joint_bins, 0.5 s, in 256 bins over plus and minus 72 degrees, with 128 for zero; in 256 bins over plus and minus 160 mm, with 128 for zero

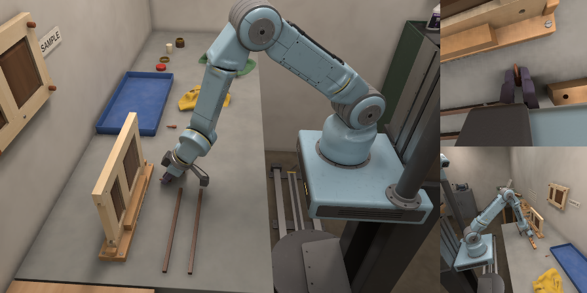R joints -17 47 -1 116 39 -19 -12, 598 122 21, 53 -2 -85, -4 -100 0, 11. Torso joints 583. Base. Camera 408 843 745, 3 -77 -63, -100 -6 2

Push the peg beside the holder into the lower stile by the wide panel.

128 129 128 128 128 127 128 91 128 128 128 128
